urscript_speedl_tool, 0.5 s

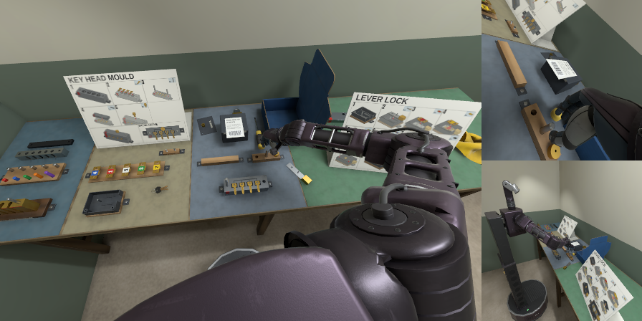R 109 594 434, 0 100 0, -52 0 85, 26, tips 12 20 104, 20 58 106, 5 59 105, -8 34 55, -18 33 50. Base. Head -21 58. Camera 677, 0 85 53, 100 0 0

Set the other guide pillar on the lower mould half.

speedl(in_tool([0.002, -0.003, 0.042, 0.00, 0.00, 0.00]), a=5)
rq_move(195)
set_thumb([0.002, 0.012, -0.002])
set_index([-0.002, -0.008, -0.002])
set_middle([0.000, -0.006, -0.002])
set_ring([0.000, 0.000, -0.002])
set_little([0.002, 0.000, -0.002])
set_base([0.000, 0.000, 0.000])
set_head([0.00, 0.00])
